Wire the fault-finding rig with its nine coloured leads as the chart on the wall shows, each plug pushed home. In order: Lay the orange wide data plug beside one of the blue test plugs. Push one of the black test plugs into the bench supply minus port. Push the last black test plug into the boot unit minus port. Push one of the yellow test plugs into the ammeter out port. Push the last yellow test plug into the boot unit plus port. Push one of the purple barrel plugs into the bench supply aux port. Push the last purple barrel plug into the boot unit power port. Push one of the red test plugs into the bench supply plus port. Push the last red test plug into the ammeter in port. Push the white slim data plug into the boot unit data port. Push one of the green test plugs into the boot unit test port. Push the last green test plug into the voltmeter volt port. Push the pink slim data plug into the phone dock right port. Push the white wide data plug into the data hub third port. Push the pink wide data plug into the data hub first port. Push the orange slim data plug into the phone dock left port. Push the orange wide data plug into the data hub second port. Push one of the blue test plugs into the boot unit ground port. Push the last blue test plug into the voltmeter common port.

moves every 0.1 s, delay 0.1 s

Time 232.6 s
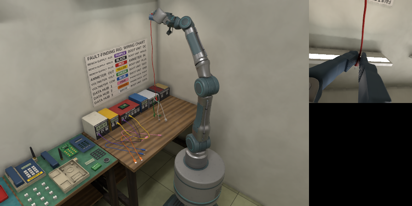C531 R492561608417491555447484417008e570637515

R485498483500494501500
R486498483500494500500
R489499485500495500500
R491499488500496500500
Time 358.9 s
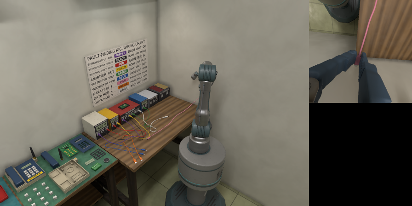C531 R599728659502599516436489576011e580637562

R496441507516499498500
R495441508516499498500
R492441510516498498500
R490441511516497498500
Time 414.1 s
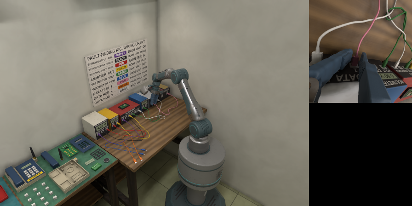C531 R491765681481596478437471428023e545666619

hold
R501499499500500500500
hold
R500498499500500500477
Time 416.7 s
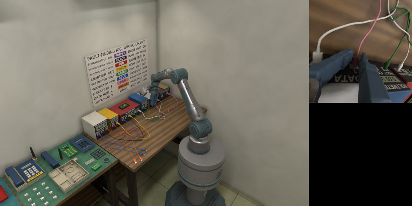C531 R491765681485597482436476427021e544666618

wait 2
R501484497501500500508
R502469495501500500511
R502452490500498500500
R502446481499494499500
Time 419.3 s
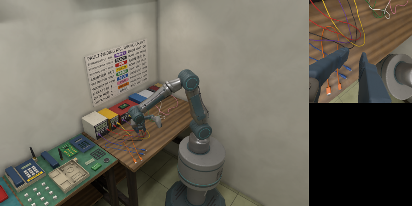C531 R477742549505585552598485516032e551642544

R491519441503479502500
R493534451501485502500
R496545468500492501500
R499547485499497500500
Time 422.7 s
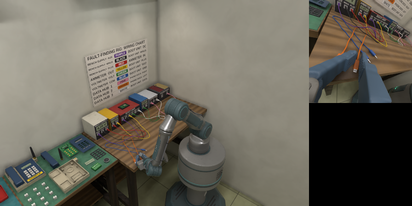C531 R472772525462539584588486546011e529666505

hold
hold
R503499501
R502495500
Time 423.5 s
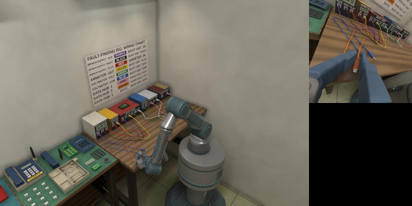C531 R471769524463540584588486546011e531664506

R483499486500504500500
R485499488500503500500
R491498493
R497498499
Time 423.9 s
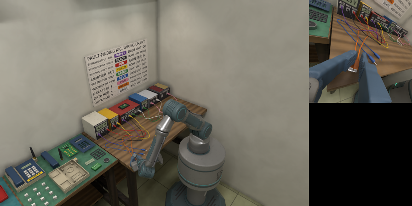C531 R464769519467540585590486541011e527668504

R500500502500500501500
R500502503
R500503502
R501502501500500500505
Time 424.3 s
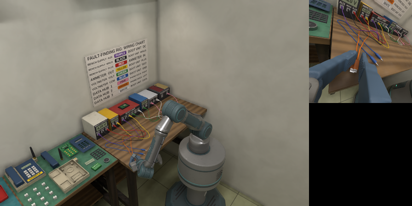C531 R464770519467540586590486541011e526669504

hold
hold
hold
R501499501499500500500
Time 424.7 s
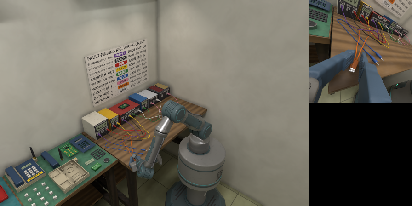C531 R464770519467540586590486541016e526669504

R502500501495500498500
R502501500491501496500
R503501500487502494500
R503502500484503493500
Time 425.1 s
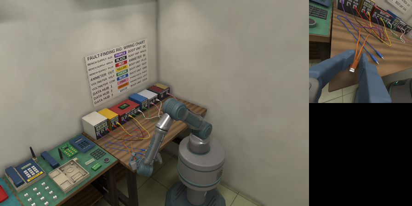C531 R464771519471552580590486541016e527665508

R503502500482503492500
R502502499481503491500
R502503499480503491500
R502503498479503491500
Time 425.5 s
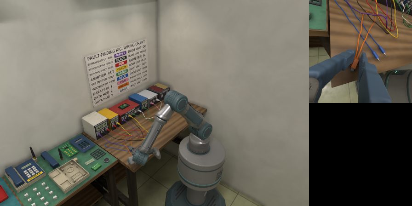C531 R465772519483575564590486541016e530658518

R502503498480503491500
R502503498480503491500
R502503498481503492500
R502502498481503492500
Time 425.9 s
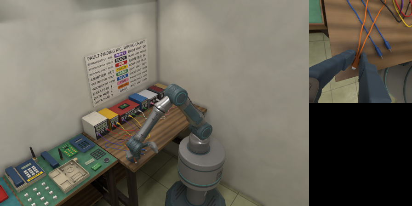C531 R465774518495590543590486541016e530654526

R502502498482503492500
R502503498483503492500
R502503498485503493500
R502503497487502495500
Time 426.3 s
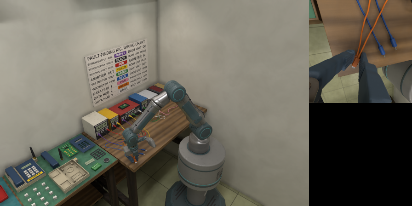C531 R465775517509598515590485541016e528653535

R502504498491502497500
R502504499495501498500
hold
hold
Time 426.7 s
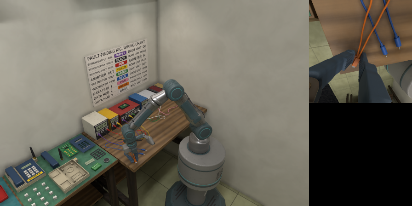C531 R465776517513599506590486541016e527653538

R503502499
R503500498
hold
R503501499500500500494
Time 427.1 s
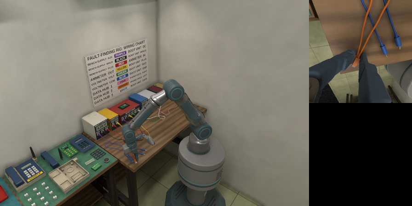C531 R466776517513599506590486541016e527653537

R502501500
hold
hold
hold
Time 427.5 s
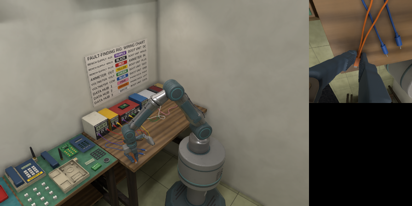C531 R465775516512599506590487541011e527653538

R503502500
R503502500501500499497
hold
hold
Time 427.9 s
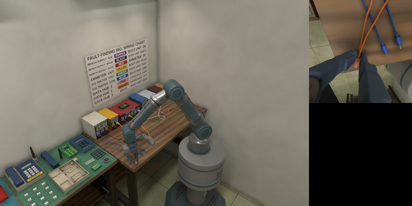C531 R465775516512599506590486541011e527653537

R502500500500500500500
R501497500500500500494
R501491500501500500494
R501486500501500500494
R501482500
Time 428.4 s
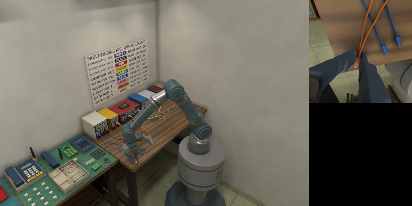C531 R465774516512599506590486541011e528652538

R501482501
R501488501
R501495500
hold
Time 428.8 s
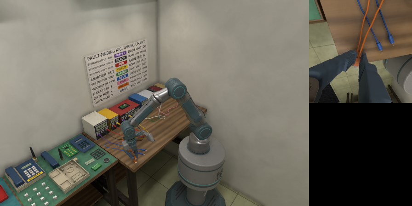C531 R465768516512599506590486541011e531651539

hold
hold
hold
R512489496500502500500
R524479491500503500500
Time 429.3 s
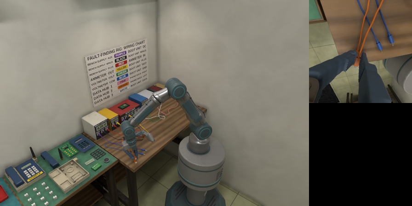C531 R466768516513599506590486541011e532650539

R534468488500505500500
R538462488499508500500
R538456489499511500500
R535453492499513500500
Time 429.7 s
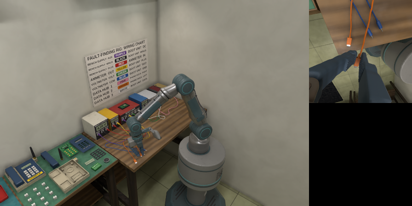C531 R478756512512599505593487534011e544644541

R529450496497515504500
R525447499494517509500
R520444502492519513500
R514443504491520514500
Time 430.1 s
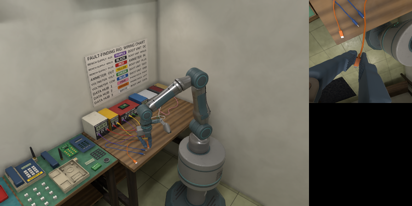C531 R490736510505600498599496513011e566638550

R507443506490521514500
R503443508489522514500
R498442510488522514500
R495442511487522514500
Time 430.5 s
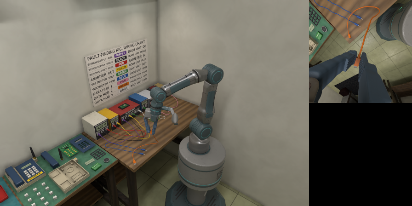C531 R494709513478596484595518476011e595638563

R490442511487523513500
R487443512487523513500
R484444514486522513500
R482444517486522513500
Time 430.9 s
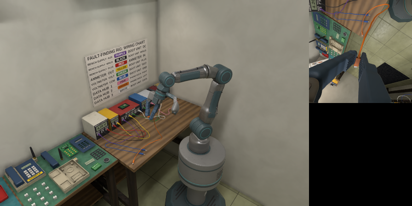C531 R490687517457588478580526446011e604641566

R479446518486522513500
R477447519485522513500
R476448521485522513500
R475449522485521513500
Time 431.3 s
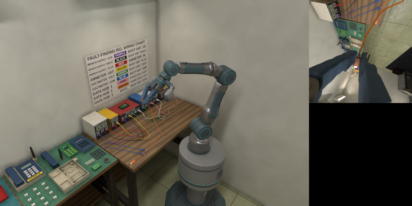C531 R480661526433571478549521415011e610642564

R475453522486520512500
R476458521487518511500
R482469517490513508500
R488480511493508506500
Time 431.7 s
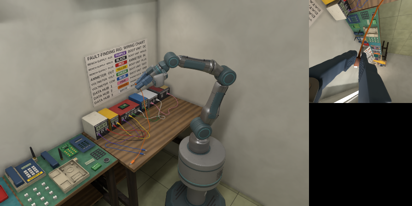C531 R470642535418555486521507403011e608641561

R494490505
R499496501
hold
hold
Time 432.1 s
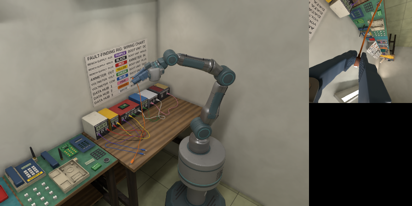C531 R467639537415552488516504401011e607641561

hold
hold
R501500499
hold
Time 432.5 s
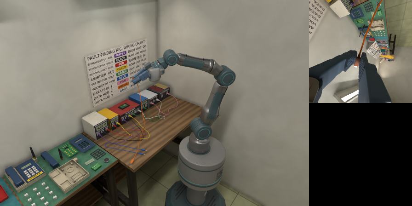C531 R468639537415552488517504401011e608641561

hold
hold
hold
hold
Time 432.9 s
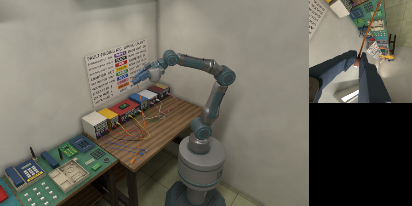C531 R468639537415552488517504401011e608641561

R502489500496503503500
R504478501492505505500
R508472502489506506500
R509472504489506507500
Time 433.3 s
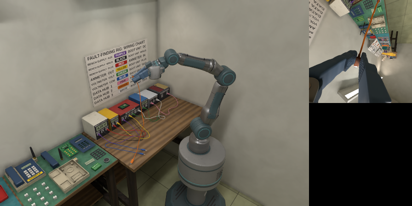C531 R468635537413548488513499401011e608641562

R510473506489506507500
R511476507489506506500
R513480509489507504500
R515481511489508504500
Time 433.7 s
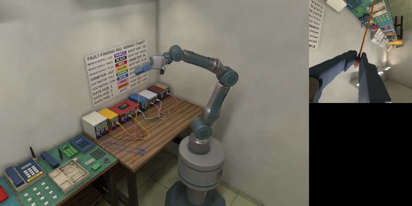C531 R472624539408538489505483402011e613643562

R517483515488509504500
R521485520487510503500
R527488527485513502500
R533491534484516501500
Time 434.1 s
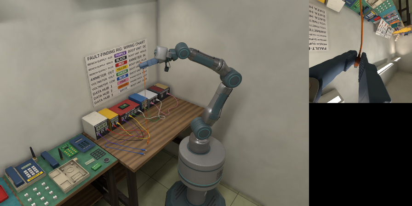C531 R479617546405532494494465407011e619645562

R536495539485518501500
R536499542487519501500
R535503544490520501500
R534508546492521500500
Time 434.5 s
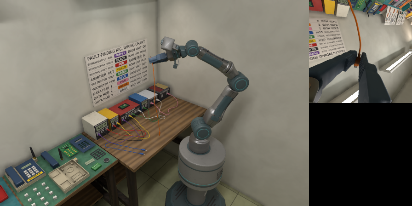C531 R496615564405530513471443423011e633652556

R532512547494521498500
R529517547495520496500
R527520547497520494500
R525524547498519493500
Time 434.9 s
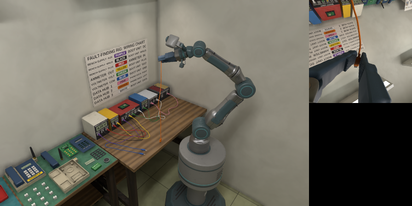C531 R509621582413534536450437440011e636656539

R524527548499518492500
R522528546499516491500
R518525538498513491500
R513519529498509493500
